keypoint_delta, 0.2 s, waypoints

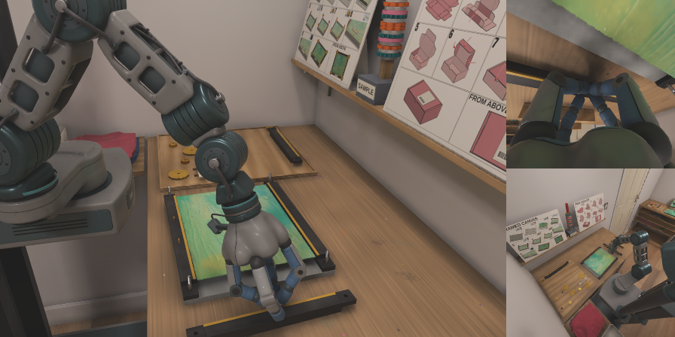R 42 491 506, 34 92 -22, 94 -33 4, 4, tips 0 -13 150, 9 0 149, 0 10 149, -30 0 157. Base. Camera 520, 0 44 90, 100 -1 0

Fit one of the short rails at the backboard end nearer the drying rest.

R500500500467511499533488502t500481507i522500508m500522508r498500500 B500500500
